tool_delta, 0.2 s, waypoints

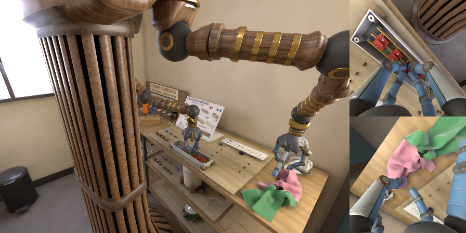R 578 545 684, 0 100 0, -62 0 79, 23, tips 0 -21 179, 146 0 158, 0 21 179, -142 0 161. L 113 623 934, 0 100 0, -76 0 -66, 15, tips 0 16 179, 17 0 179, 0 -19 179, -16 0 179. Camera 677, 0 37 93, 100 0 0

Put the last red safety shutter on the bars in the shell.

R493527503500500500510t500495500i499500500m500505500r496500496 L500500500499500500497t500502498i501500498m500501499r499500498
